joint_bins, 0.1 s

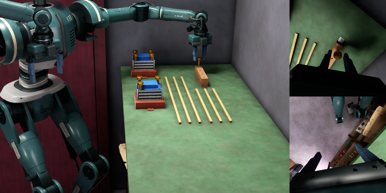R joints -20 133 42 134 -50 73 -119, 291 -198 1052, 0 0 -100, 0 100 0, 110. L joints 60 86 -64 53 -89 86 119, 327 718 893, 1 -1 -100, 46 89 0, 37. Torso joints 358. Base. Camera 1562 -1133 1623, -60 70 -39, 76 65 0

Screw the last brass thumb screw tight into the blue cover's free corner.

128 128 128 128 128 128 128 255 128 128 128 128 128 128 128 27 128 128 128 128
